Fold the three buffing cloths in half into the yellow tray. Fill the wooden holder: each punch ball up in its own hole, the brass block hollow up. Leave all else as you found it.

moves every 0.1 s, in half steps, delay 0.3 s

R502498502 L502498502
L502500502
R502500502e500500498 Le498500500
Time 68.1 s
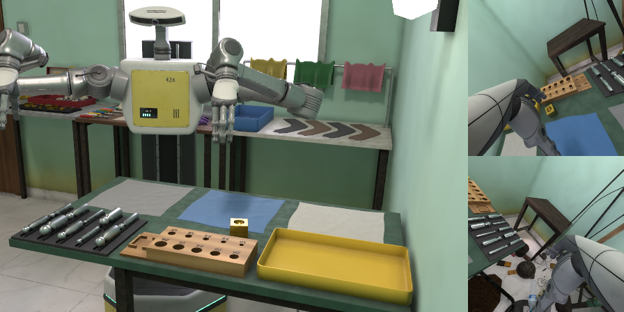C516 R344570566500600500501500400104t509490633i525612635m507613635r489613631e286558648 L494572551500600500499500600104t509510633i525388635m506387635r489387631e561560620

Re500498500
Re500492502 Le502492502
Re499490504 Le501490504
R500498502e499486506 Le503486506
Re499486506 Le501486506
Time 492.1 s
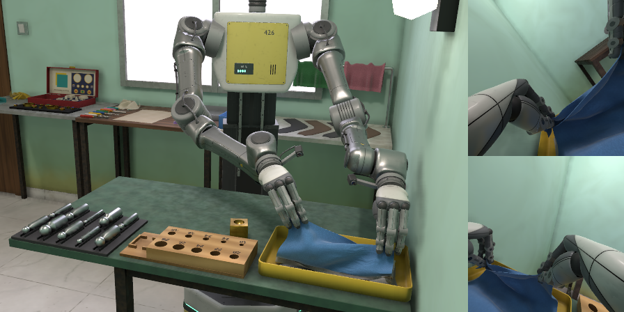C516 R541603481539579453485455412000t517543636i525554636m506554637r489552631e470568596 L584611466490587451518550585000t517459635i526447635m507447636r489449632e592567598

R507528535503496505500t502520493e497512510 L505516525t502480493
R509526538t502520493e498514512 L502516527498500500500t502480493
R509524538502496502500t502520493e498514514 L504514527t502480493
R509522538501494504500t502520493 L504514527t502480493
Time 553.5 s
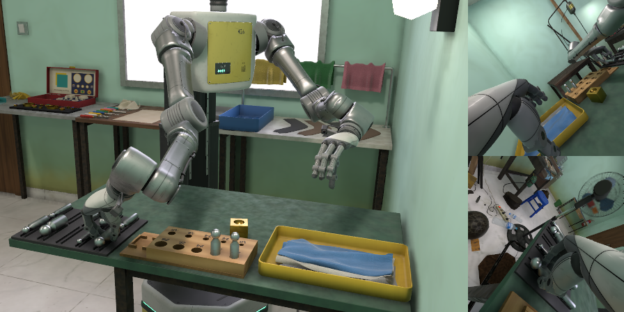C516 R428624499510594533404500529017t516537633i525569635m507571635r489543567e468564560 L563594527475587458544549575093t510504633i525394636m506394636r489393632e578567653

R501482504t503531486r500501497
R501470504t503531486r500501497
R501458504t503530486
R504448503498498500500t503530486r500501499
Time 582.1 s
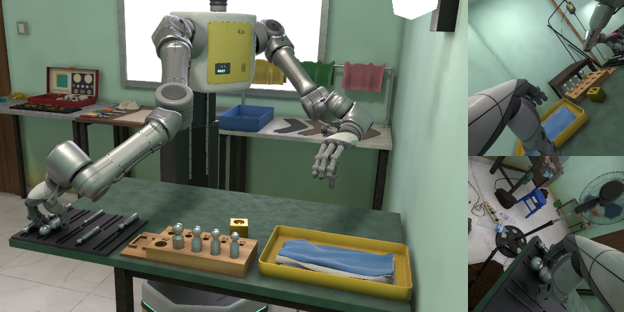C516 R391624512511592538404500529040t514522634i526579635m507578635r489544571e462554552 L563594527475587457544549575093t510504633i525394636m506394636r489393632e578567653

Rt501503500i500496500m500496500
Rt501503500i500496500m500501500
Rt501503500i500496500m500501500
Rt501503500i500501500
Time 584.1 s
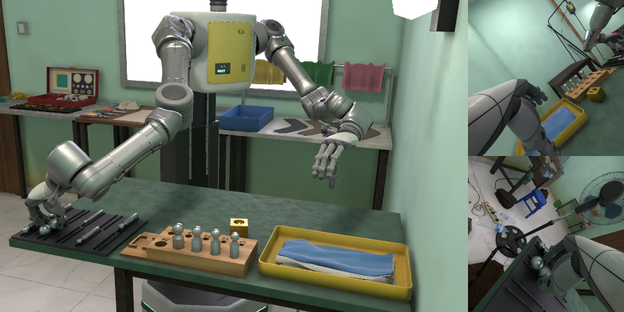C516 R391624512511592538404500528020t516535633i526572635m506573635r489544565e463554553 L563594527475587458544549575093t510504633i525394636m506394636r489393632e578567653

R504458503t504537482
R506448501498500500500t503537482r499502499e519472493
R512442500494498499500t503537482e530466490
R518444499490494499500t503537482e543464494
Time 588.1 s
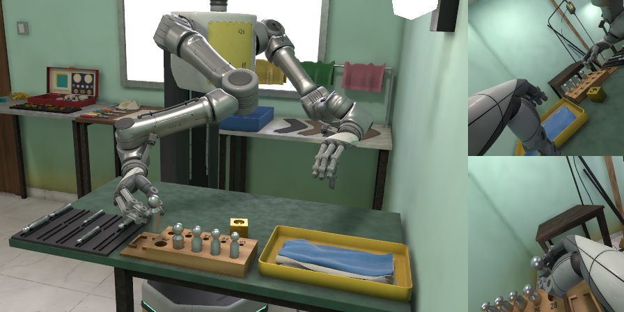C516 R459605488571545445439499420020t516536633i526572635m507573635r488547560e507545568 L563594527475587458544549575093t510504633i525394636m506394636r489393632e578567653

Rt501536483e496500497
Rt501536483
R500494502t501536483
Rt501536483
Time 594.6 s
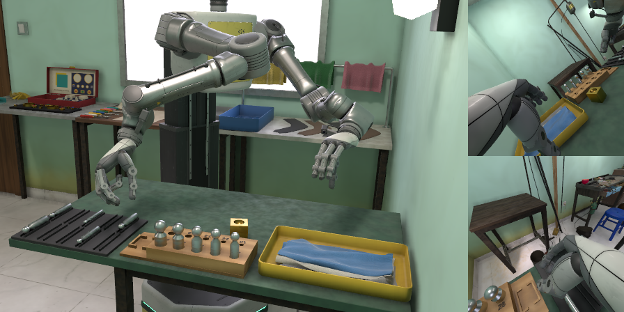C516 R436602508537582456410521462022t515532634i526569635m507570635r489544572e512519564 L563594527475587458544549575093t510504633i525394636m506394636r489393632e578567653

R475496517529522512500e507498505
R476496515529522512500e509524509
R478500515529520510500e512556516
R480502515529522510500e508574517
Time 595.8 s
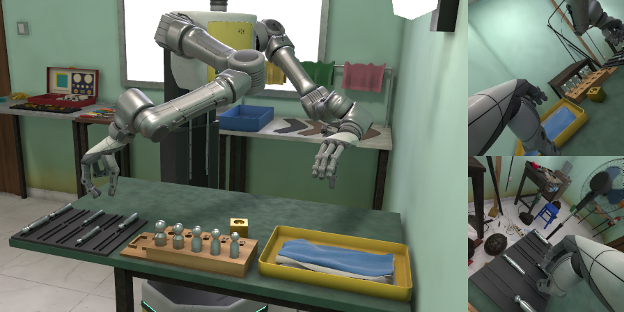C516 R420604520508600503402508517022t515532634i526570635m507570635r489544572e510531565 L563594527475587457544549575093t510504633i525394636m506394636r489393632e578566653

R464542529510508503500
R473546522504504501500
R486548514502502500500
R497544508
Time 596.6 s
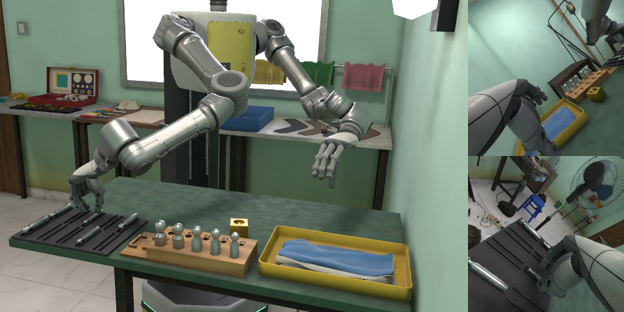C516 R409619528505598517404500529022t515532634i526570635m507570635r489544572e499546563 L563594527475587457544549575093t510504633i525394636m506394636r489393632e578566653

Re497520510
hold
hold
Rt500502500i500499500m500498500
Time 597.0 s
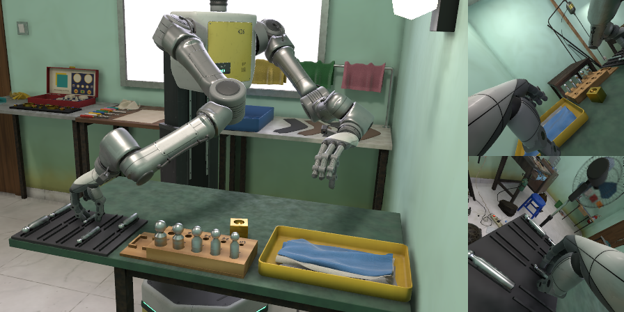C516 R409624528505598517404500529022t515532634i526569635m507570635r489544572e498551565 L563594527475587458544549575093t510504633i525394636m506394636r489393632e578567653

Rt501505500i500496500m500495500
Rt501505500m500495500
Rt501505500i500496500m500495500
Rt501505500i500496500m500495500
Rt501504500i500496500m500499500
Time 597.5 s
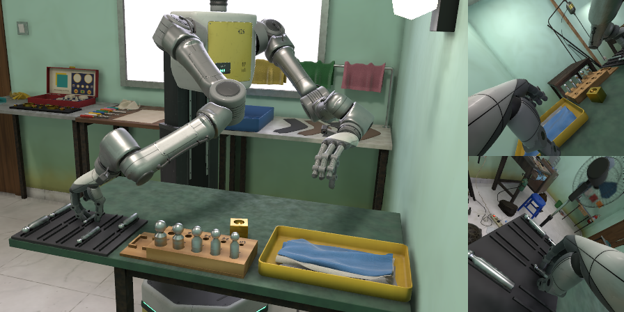C516 R409624528505598517404500529016t516535634i526567635m507567635r489544572e498552565 L563594527475587457544549575093t510504633i525394636m506394636r489393632e578566653

Rt501504500i499500500
R502500502t500504498i499498499m500497498
Rt501512496i499494498m499491497r500500497
Rt502519492i498489496m499487494
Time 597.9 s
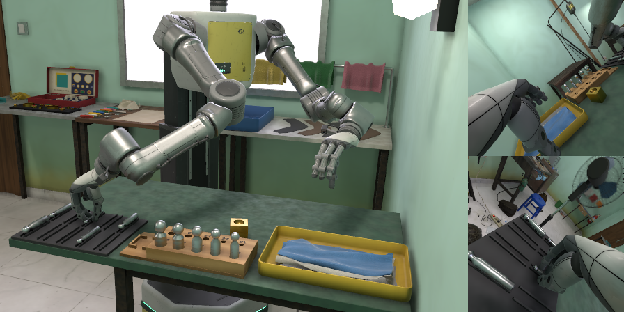C516 R409624528505598517404500529008t517539635i526564636m507564636r489544572e498552565 L563594527475587457544549575093t510504633i525394636m506394636r489393632e578566653

Rt502520492i498488496r500500497
Rt501519492r500500497
Rt501519492r500500497
Rt501519492r500500497
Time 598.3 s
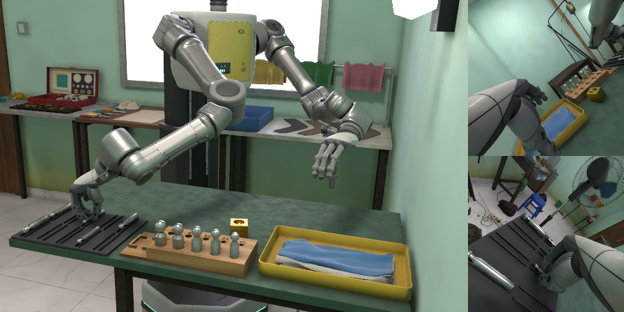C516 R409624528505598517404500529005t517542634i526564635m507562635r489544569e498552565 L563594527475587457544549575093t510504633i525394636m506394636r489393632e578566653

Rt501518493r500500497
R502496502t501518493r500501497
R502488502t501518493r500501497
R502478502t501518493r500501497
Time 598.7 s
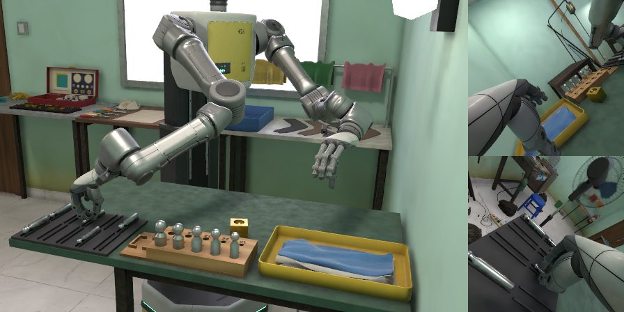C516 R409624528505598517404500529004t517542633i525564635m507562635r489544565e498552565 L563594527475587457544549575093t510504633i525394636m506394636r489393632e578566653

R502464502t500518493r500501498
R502456502t500519492
R508448499498498500500t500519492r500502499
R517444496494496497500t500519492e525462497
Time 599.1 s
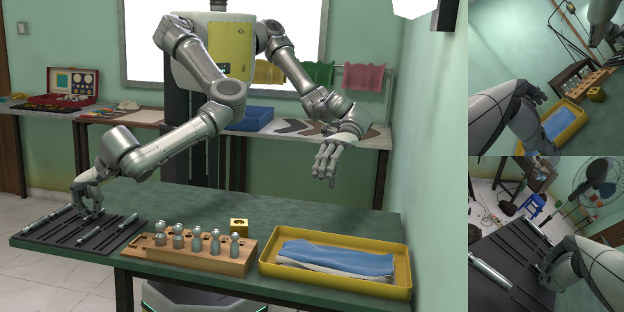C516 R410622528505598517404500529004t517542634i525563635m507562635r489545562e498551565 L563594527475587458544549575093t510504633i525394636m506394636r489393632e578566653

R527446494486492496500t500519492e536454503
R538450489478488495500t500519492
R546458488475484492500t500519492
R548464489473482492500t500519492
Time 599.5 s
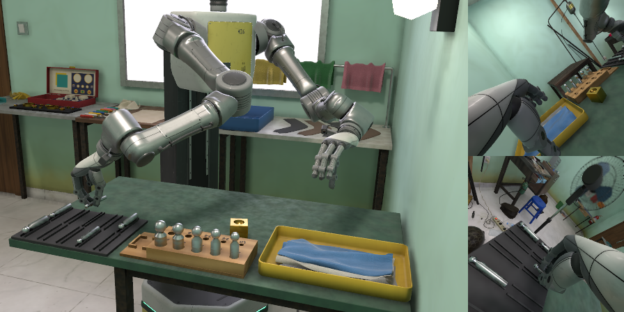C516 R412612527506599514404502527004t517542634i525563635m507562635r489547560e502545564 L563594527475587458544549575093t510504633i525394636m506394636r489393632e578566653

R548470487473482492500t500519492
R549474485471482492500t500519492
R549478485471482490500t499519493m499490496e537456521
R550480487471482490500t499519493e533458521
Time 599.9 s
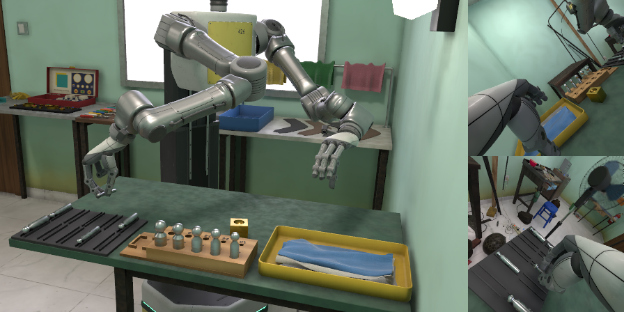C516 R421604523510599497402511515004t517542633i525563635m507562635r489547560e512535568 L563594527475587458544549575093t510504633i525394636m506394636r489393632e578567653

R550484487471482492500t499519493e531464523
R550486487469482492500t499519492e529478526
R550488487469482490500t499520492
R551492485471482490500t499520492
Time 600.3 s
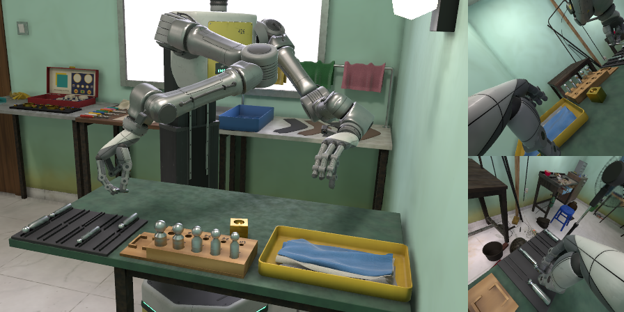C516 R432600519518596478402518499004t517542634i525563635m506561635r489547560e519527572 L563594527475587458544549575093t510504633i525394636m506394636r489393632e578566653

R551496483471482492500t499519492
R553498483471482492500t499519492
R553500485469482490500t498519492e518520531
R553500485469482490500t498519492e513514524
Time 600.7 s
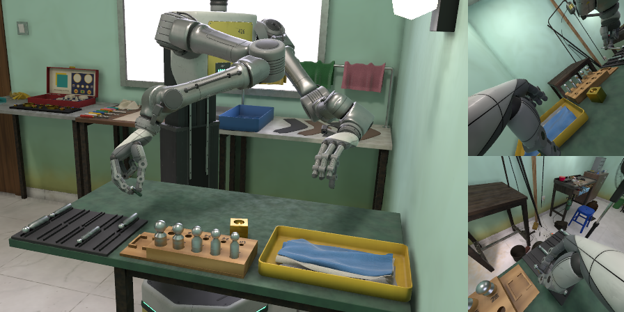C516 R443599514528588462404522482004t517542634i525563635m506561635r489547560e525524578 L563594527475587458544549575093t510504633i525394636m506394636r489393632e577566653

R551500485469480490500t498519492e510510518
R551502485471480490500t498519492e506518517
R549502485471482490500t498519492e504522517
R551502485469482490500t498519492e505524519
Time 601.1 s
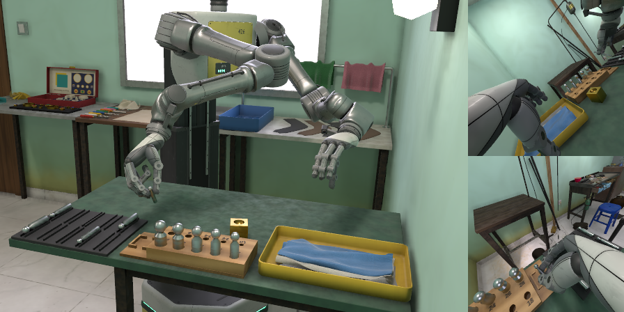C516 R454599510538577448409522465004t517541634i525563635m506561635r489547560e529527584 L563594527475587458544549575093t510504633i525394636m506394636r489393632e577566653

R555502483469480490500t498519492e501518510
R555502483469480490500t497519492e497514504
R555502481469480490500t497519492e495508495
R557504482471482490500t497519492e491506491
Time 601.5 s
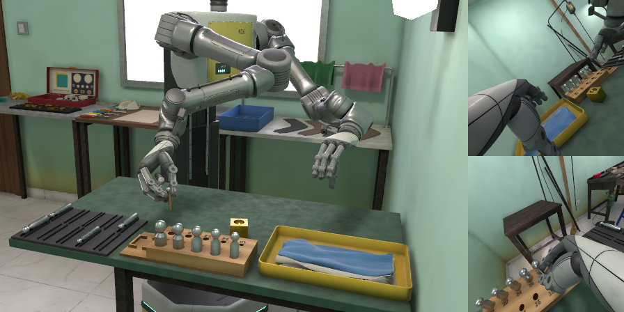C516 R464599506549564441415519451004t517541633i525563635m506561635r489547560e530531588 L563594527475587458544549575093t510504633i525394636m506394636r489393632e578566653

R562504478471482488500t497519492e490500484
R566504477471482488500t497519492e487500480
R570504476471482490500t497519493e485500478
R572504476473482492500t497519493e484508482
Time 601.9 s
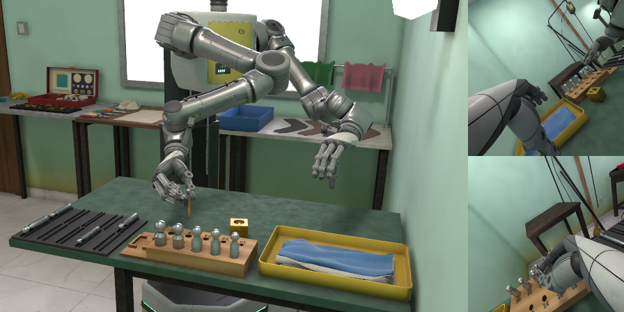C516 R476599501560548436424512437004t517541633i525563635m506561635r489547560e530533588 L563594527475587457544549575093t510504633i525394636m506394636r489393632e577566653

R570502476475484492500t496519493e488508486
R568506477479486491500t496520492e490520497
R561510480485488494500t496520492e494524503
R553514485489490494500t496520492e494526503
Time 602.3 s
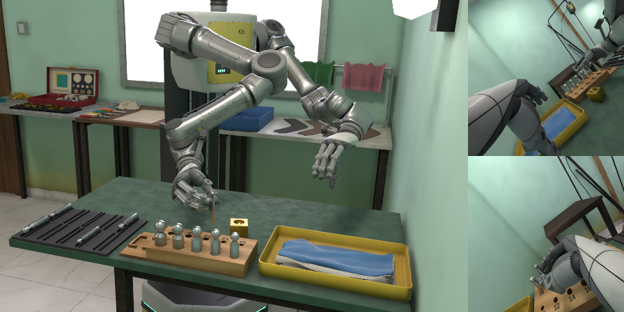C516 R492599495572530437434501425004t517541634i525562635m506561635r489547560e528533585 L563594527475587457544549575093t510504633i525394636m506394636r489393632e577566653

R542516490490494497500t496520492e489516492
R531518492494496497500t496520492e489512490
R519520495t496520492e489512492
R510520499t496520492e490516497
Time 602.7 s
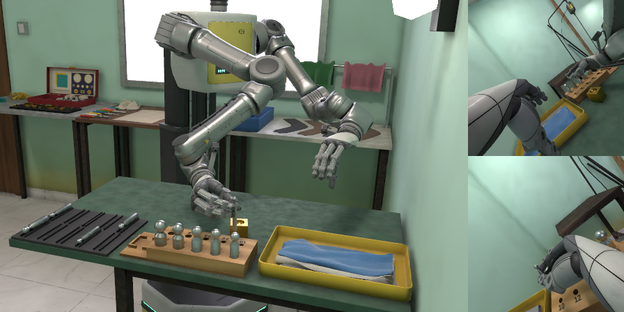C516 R504602490577520440439495421004t517541634i525562635m506561635r489547560e526537585 L563594527475587457544549575093t510504633i525394636m506394636r489393632e577567653

R504510503t495520492
Rt495520492
Rt495520492
Rt495520492
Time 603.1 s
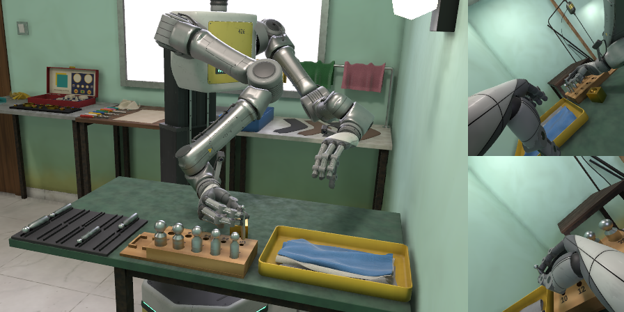C516 R508606489578518440440495420004t517541634i525562635m506561635r489547560e525539584 L563594527475587457544549575093t510504633i525394636m506394636r489393632e577566653

Rt495520492m500492496
Rt495519492
R500496502498500500500t495519492
Rt494519492
Rt494519492
Rt494519492
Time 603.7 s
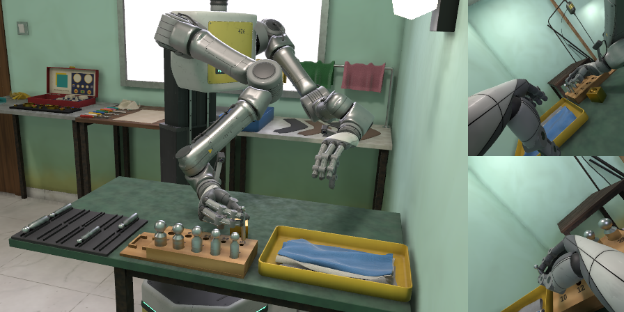C516 R508606489578518440440495420004t517541634i525562635m506561635r489547560e525539584 L563594527475587458544549575093t510504633i525394636m506394636r489393632e577566653

R499498504500500502500t494519492
R500498502497500504500t494519492
R498500502497500506500t494519492
R498502502497500506500t494519492
R500502502t494519493
R500502502498500502500t493519493
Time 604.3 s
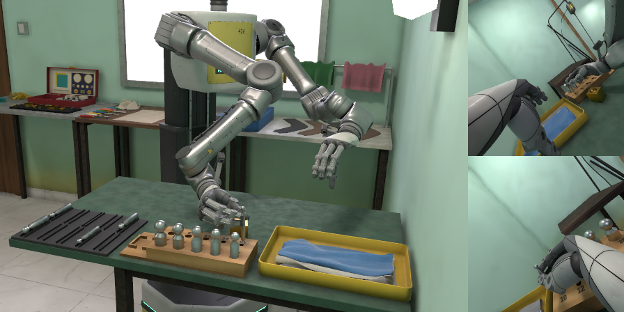C516 R508606489578519440440493420004t517541633i525562635m506561635r489547560e524540584 L563594527475587457544549575093t510504633i525394636m506394636r489393632e577566653

R500502502t493519492
R500502502t493519492i499491497
R502504502t493519492
R499506504t493519492
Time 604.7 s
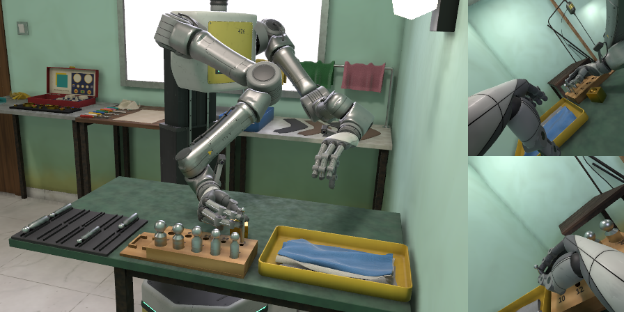C516 R507607489577520440440491420004t517541633i525562635m506561635r489547560e524541584 L563594527475587458544549575093t510504633i525394636m506394636r489393632e577566653

R499508504t493519492
R499508504t493519492
R500508502t493519492
R500508502t493519492
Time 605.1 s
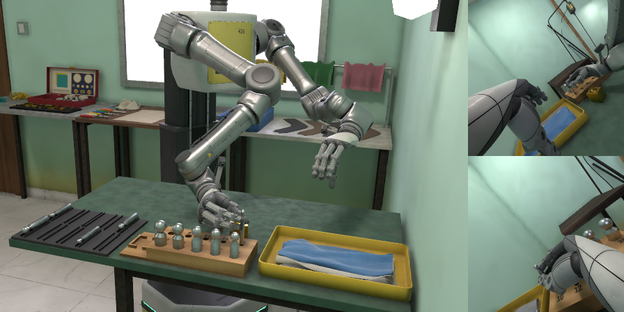C516 R507609489577520440441490420004t517541633i526562635m506561635r489547560e524543585 L563594527475587457544549575093t510504633i525394636m506394636r489393632e577566653

R500508502t493519492
R499506504t493519492
R499502504t493519492
Rt493519492
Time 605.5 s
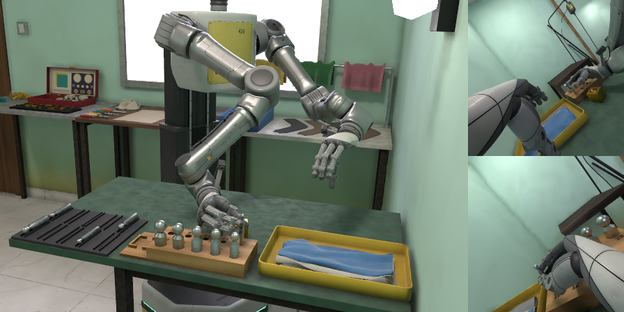C516 R507611489577520440441490420004t517541633i526562635m506561635r489547560e523544585 L563594527475587457544549575093t510504633i525394636m506394636r489393632e577566653

R500498502t493519492
Rt493519492
Rt494515494i499493497m500493497
Rt497506498i500497499m500497499
Rt500499500i500501500m500501500
